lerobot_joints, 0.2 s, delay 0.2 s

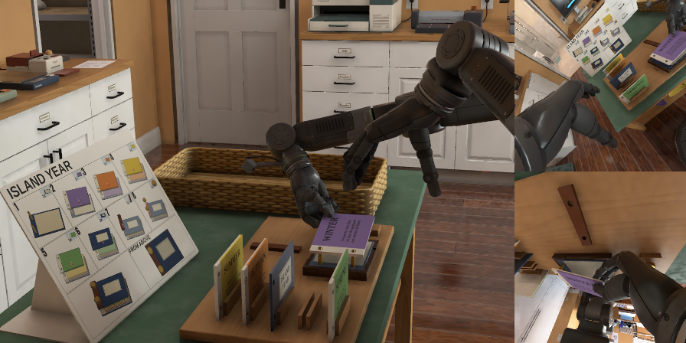R joints 76 30 -81 35 122 -109 64, 492 -213 87, -59 80 -5, -7 -11 -99, 1, tips 15 39 124, 24 55 125, 6 55 125, -10 42 56, -22 42 51. L joints 111 70 -77 133 -92 82 -132, 370 218 302, 0 0 -100, -95 31 0, 96, tips 15 12 123, 21 -106 124, 4 -106 125, -13 -107 122, -28 -104 102. Torso joints 278. Base. Camera 390 1337 667, 15 -94 -29, -99 -15 -3
{"right_j1.pos": 75.6, "right_j2.pos": 30.1, "right_j3.pos": -81.4, "right_j4.pos": 34.8, "right_j5.pos": 121.8, "right_j6.pos": -108.6, "right_j7.pos": 64.1, "right_grip.pos": 1, "right_thumb_x.pos": 15.1, "right_thumb_y.pos": 39.0, "right_thumb_z.pos": 124.1, "right_index_x.pos": 23.9, "right_index_y.pos": 55.0, "right_index_z.pos": 125.1, "right_middle_x.pos": 6.1, "right_middle_y.pos": 54.8, "right_middle_z.pos": 125.0, "right_ring_x.pos": -10.4, "right_ring_y.pos": 42.2, "right_ring_z.pos": 56.1, "right_little_x.pos": -22.2, "right_little_y.pos": 42.3, "right_little_z.pos": 50.8, "left_j1.pos": 111.1, "left_j2.pos": 69.6, "left_j3.pos": -77.0, "left_j4.pos": 133.1, "left_j5.pos": -92.1, "left_j6.pos": 82.0, "left_j7.pos": -132.0, "left_grip.pos": 100, "left_thumb_x.pos": 15.1, "left_thumb_y.pos": 12.0, "left_thumb_z.pos": 123.1, "left_index_x.pos": 21.1, "left_index_y.pos": -105.7, "left_index_z.pos": 124.2, "left_middle_x.pos": 4.0, "left_middle_y.pos": -106.2, "left_middle_z.pos": 125.3, "left_ring_x.pos": -12.5, "left_ring_y.pos": -106.9, "left_ring_z.pos": 121.5, "left_little_x.pos": -28.1, "left_little_y.pos": -104.4, "left_little_z.pos": 102.2, "t1.pos": 277.9, "forward.pos": 0.0, "left.pos": 0.0, "turn_left.pos": 0.0}

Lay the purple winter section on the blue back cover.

{"right_j1.pos": 75.4, "right_j2.pos": 30.1, "right_j3.pos": -81.4, "right_j4.pos": 35.1, "right_j5.pos": 121.3, "right_j6.pos": -107.9, "right_j7.pos": 63.9, "right_grip.pos": 0, "right_thumb_x.pos": 16.5, "right_thumb_y.pos": 53.6, "right_thumb_z.pos": 118.4, "right_index_x.pos": 22.3, "right_index_y.pos": 47.8, "right_index_z.pos": 122.3, "right_middle_x.pos": 5.8, "right_middle_y.pos": 48.5, "right_middle_z.pos": 121.8, "right_ring_x.pos": -10.2, "right_ring_y.pos": 42.0, "right_ring_z.pos": 56.4, "right_little_x.pos": -21.8, "right_little_y.pos": 42.3, "right_little_z.pos": 50.7, "left_j1.pos": 111.1, "left_j2.pos": 69.7, "left_j3.pos": -77.0, "left_j4.pos": 133.1, "left_j5.pos": -92.1, "left_j6.pos": 82.0, "left_j7.pos": -132.0, "left_grip.pos": 100, "left_thumb_x.pos": 15.1, "left_thumb_y.pos": 12.0, "left_thumb_z.pos": 123.1, "left_index_x.pos": 21.1, "left_index_y.pos": -105.7, "left_index_z.pos": 124.2, "left_middle_x.pos": 4.0, "left_middle_y.pos": -106.2, "left_middle_z.pos": 125.3, "left_ring_x.pos": -12.5, "left_ring_y.pos": -106.9, "left_ring_z.pos": 121.5, "left_little_x.pos": -28.1, "left_little_y.pos": -104.4, "left_little_z.pos": 102.2, "t1.pos": 277.9, "forward.pos": 0.0, "left.pos": 0.0, "turn_left.pos": 0.0}
